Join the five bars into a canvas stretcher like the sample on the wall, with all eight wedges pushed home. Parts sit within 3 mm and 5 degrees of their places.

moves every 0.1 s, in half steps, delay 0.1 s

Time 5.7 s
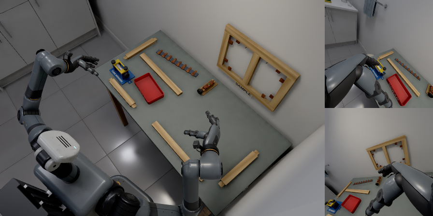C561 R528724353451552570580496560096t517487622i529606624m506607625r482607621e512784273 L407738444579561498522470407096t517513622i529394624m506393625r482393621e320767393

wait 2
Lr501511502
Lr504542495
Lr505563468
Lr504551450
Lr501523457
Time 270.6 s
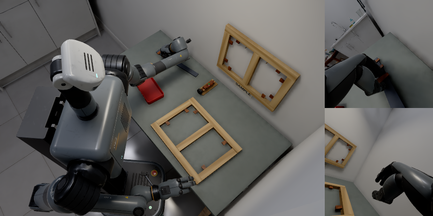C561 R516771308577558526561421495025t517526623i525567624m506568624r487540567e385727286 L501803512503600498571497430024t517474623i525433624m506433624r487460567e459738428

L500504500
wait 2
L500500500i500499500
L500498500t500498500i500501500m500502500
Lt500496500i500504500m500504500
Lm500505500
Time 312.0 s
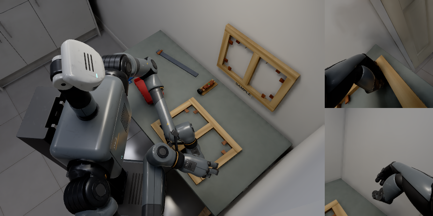C561 R536736315554582519575462446025t517526623i525567624m506568624r487540567e475719233 L529800333506600497452506588011t517466623i525439624m506439624r487460565e472731432

Lt500504500i500497500m500497500
Lt500503500m500497500
hold
L500498500t500502500i500498500m500498500
L500484500t500503500i500497500m500497500
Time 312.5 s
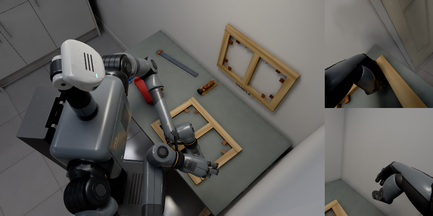C561 R536736315554582519575462446025t517526623i525567624m506568624r487540567e475719233 L529800333506600497452506588020t517471624i525435624m506435624r487460567e472731432

L500468500
L500470498500492500500t500507500i501493500m500493500
L499480498500482500500t500512500i501488500m500488500
L497490497500474500500t500516500i501484500m500484500
L497496497498468500500t500518500i502483500m500483500
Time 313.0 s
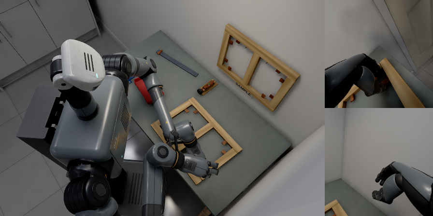C561 R536736315554582519575463446025t517526623i525567624m506568624r487540567e475719232 L529794333506600497447506584036t517479624i526427624m506427624r487460567e470731433

L497500497498466501500t500517500i501484500m500484500
L499500498498466501500
L497500497500466502500
L497502497500466502500
L499500498500466500500
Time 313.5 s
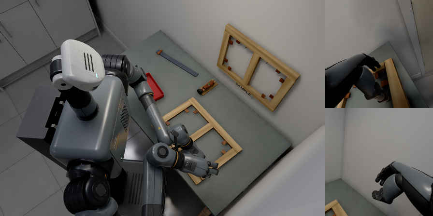C561 R536736315554582519575463446025t517526623i525567624m506568624r487540567e475719233 L528794333505600497423506563078t516501624i528406625m506406625r487460567e458739425

L497500495500466500500
L497500495498466500500
L499500498498466500500
L497500497500466502500
L497500497500466502500
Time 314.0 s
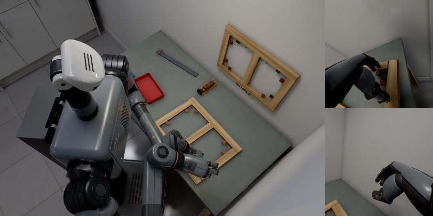C561 R536736315554582519575462446025t517526623i525567624m506568624r487540567e475719233 L528794332504600496406505534079t516501624i528406625m506405625r487460567e447745414

L499498498500466502500
L499500498500466502500
L499500498500466502500
L497500497500466502500e491506463
L497498497500466500500e505506472
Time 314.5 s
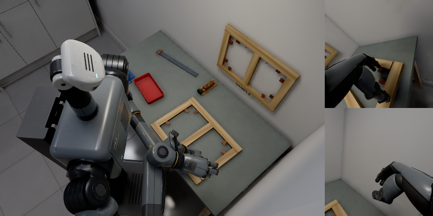C561 R536736315554582519575462446025t517526623i525567624m506568624r487540567e475719233 L527794332502600496400503502079t516501624i528406625m506405625r487460567e441747402

L499498498502466500500e517504481
L500500498500466502500e523504483
L499500498500466502500e523504483
L498500500501466502500e523502481
L498500500501466502500e525502481
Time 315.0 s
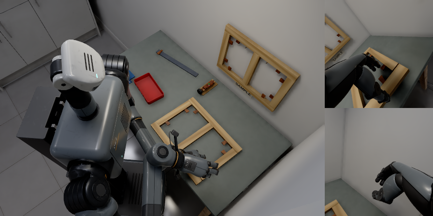C561 R536736315554582519575462446025t517526623i525567624m506568624r487540567e475719233 L526794331502600496405500469079t516501624i528406625m506405625r487460567e445749397

L499500498500466502500e526502480
L499500498500468502500e523502481
L498500500500480502500
hold
hold
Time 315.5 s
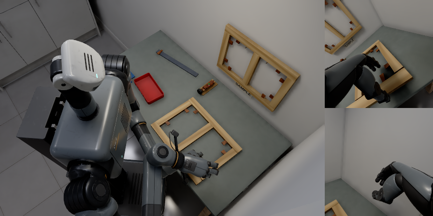C561 R536736315554582519575463446025t517526623i525567624m506568624r487540567e475719233 L526794330501600495418498443079t516501624i528406625m506405625r487460567e450749392

hold
hold
hold
L501512502502502500500
L501524504503502503500
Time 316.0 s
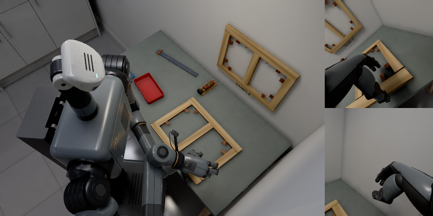C561 R536736315554582519575463446025t517526623i525567624m506568624r487540567e475719233 L526795331501600496418498443079t516501624i528406625m506405625r487460567e450749392

L500526502501502502500
L500522500
L500522502
L500520502t500498500i500503500m500503500
L500514500t500493500i499509500m500508500
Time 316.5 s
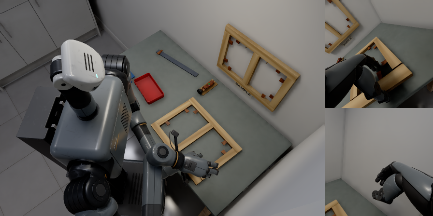C561 R536736315554582519575462446025t517526623i525567624m506568624r487540567e475719233 L526802331499600497417498444079t516501624i528406625m506406625r487460567e450749392

L500506500t500489500i499513500m500512500
L498502500t500489500i499512500m500512500
L499502498t500503500i500503500m500512500
L497500497t501495500i500502500m500502500r500500499
L495500497t501481498i500507499m500505498r500500497
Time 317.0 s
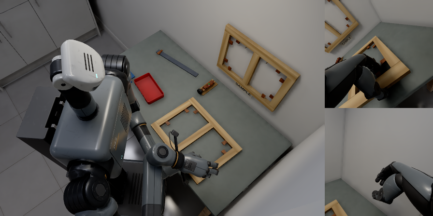C561 R536736315554582519575462446025t517526623i525567624m506568624r487540567e475719233 L525803331499600497417498444057t516494624i527419625m506421625r487460567e450749391

L495500495t502465494i499515498m500510496
L497500495t502466493i499516498m500515496r500500497
L497500497500500498500t504463491i498522496m500521495r500500497
Li498523496r500500497
Lr500500497
